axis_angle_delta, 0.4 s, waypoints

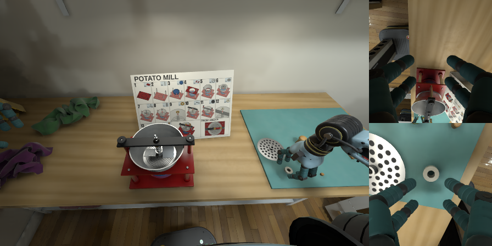R 285 -432 902, 0 1 -100, -99 -12 0, 39, tips 19 -27 131, 19 27 131, -19 27 131, -19 -27 131. L 405 391 1128, 0 -18 -98, 100 -2 0, 45, tips 18 30 131, 19 -31 131, -19 -30 131, -19 30 131. Base. Camera 128 -13 1411, 65 -11 -76, -16 -99 0

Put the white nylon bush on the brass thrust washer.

right position: 0.0 -0.2 -3.2; rotation: -0.46 -0.40 0.79 1.0; gripper: 3.8; index: 0.0 0.0 0.0; middle: 0.0 0.0 0.0; ring: 0.0 0.0 0.0
left position: 0.1 0.1 -0.1; rotation: 0.11 0.05 0.99 1.0; thumb: 0.1 0.1 0.0; index: 0.0 0.0 0.0; middle: 0.0 0.0 0.0; ring: 0.0 0.0 0.0
base: 0.0 0.0 0.0
